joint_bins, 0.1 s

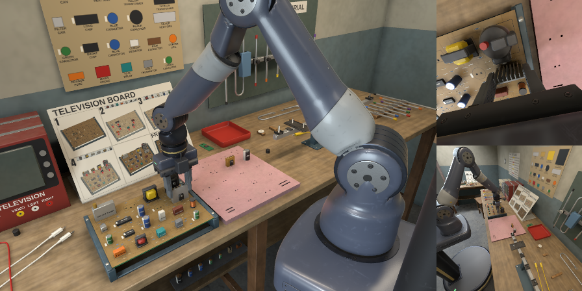R joints -10 45 90 0 44 27, 508 82 59, 1 0 -100, -28 -96 0, 49. Torso joints 525. Base. Camera -31 540 564, 57 -67 -47, -78 -63 -4

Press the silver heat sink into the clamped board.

128 128 128 128 128 128 148 128 128 128 128
